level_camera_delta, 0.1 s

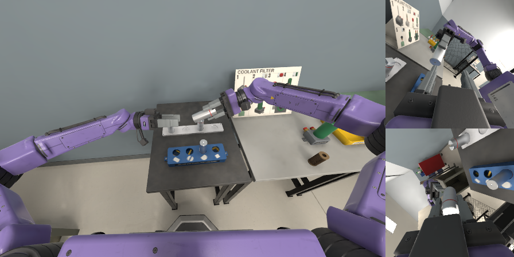R 63 372 391, -90 42 -13, 44 88 -19, 37. L -65 368 345, 100 0 1, 1 -52 -85, 60. Camera 637, 0 77 64, 100 0 0

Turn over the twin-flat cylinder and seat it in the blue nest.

R487494479492506519490 L505500500500499500500
